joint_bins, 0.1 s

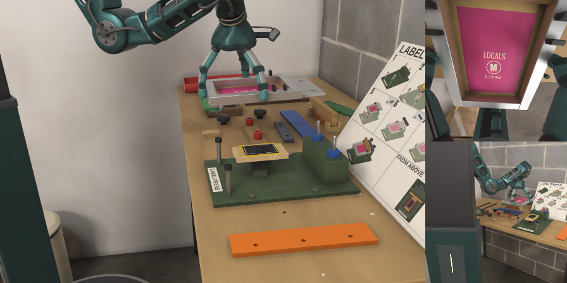R joints 59 23 96 43 -113 111, 345 -314 179, -3 2 -100, -87 -50 1, 148, tips 0 -102 140, 83 48 144, -58 33 155. Torso joints 833. Base. Camera -221 -953 412, 57 73 -39, 78 -63 -4

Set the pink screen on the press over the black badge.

136 136 110 126 129 115 248 128 128 128 128 128 128 128 128 128 128 128 128 128
